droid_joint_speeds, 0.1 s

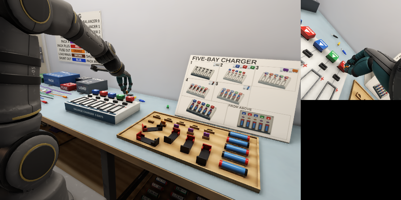R joints -9 4 9 109 -29 26 37, 524 126 926, 14 0 -99, 99 4 14, 0, tips 13 32 104, 20 43 105, 4 46 105. Torso joints 406. Base. Camera -40 -338 1130, 82 48 -32, 51 -86 3

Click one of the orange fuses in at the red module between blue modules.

[-0.47, 0.32, 0.15, -0.39, -0.50, 0.38, 0.76, 1.00, 0.000, 0.000, 0.000, 0.000, 0.000, 0.000, 0.000, 0.000, 0.000, 0.000, 0.000, 0.000, 0.00]
